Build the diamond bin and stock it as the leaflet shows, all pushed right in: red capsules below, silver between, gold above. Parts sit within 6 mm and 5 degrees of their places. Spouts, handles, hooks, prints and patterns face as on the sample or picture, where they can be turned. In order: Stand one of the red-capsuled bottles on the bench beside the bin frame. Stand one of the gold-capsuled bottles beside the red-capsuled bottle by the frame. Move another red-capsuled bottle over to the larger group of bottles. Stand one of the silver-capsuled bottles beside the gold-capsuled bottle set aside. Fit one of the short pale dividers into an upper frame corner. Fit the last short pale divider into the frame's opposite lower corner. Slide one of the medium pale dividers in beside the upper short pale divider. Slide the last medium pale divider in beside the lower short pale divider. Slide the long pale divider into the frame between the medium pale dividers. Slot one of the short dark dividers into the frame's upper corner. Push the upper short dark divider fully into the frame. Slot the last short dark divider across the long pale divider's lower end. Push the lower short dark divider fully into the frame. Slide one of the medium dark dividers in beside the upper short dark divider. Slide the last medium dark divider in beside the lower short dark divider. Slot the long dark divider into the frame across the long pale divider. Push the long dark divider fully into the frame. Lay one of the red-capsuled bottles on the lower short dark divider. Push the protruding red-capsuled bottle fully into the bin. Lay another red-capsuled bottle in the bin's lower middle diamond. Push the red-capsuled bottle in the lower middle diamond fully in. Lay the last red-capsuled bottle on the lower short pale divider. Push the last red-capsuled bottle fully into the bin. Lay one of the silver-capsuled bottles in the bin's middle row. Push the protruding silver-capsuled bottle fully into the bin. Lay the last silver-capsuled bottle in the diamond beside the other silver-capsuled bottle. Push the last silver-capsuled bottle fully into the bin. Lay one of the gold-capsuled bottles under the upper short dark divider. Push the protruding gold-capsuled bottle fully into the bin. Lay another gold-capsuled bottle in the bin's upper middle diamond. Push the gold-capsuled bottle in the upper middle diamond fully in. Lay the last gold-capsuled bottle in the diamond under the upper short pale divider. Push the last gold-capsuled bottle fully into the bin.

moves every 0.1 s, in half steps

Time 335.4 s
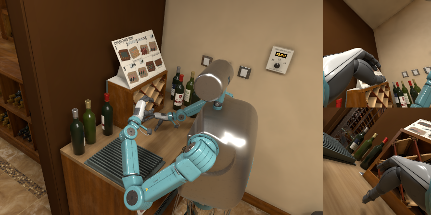C532 R501751585438579494421438502096t515492624i521602625m504602625e608689590 L500669515555527579520587456029t515475625i521431626m504431625e492712407

R500512492516482470500
R510508504517488472500
R520498520517496475500
R531490534517502478500
R543484553520510480500
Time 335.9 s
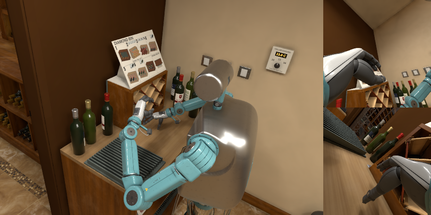C532 R505753588460592503409461487096t515492624i521602625m504602625e611687591 L500669515555527579520587456029t515475625i521431626m504431625e492712407

R551474573523520486500
R557468584523526492500
R555464588523526495500
R554466587521526496500e546504475
R554466584521528496500
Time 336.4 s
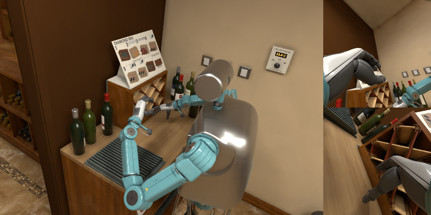C532 R520745611472591529405470500096t515492624i521602625m504602625e624685586 L500669515556527579520587456029t515475625i521431626m504431625e492712407

R556464583523528495500
R554462581524526493500
R550460577527524490500
R546460573528522489500
R542462563530520485500
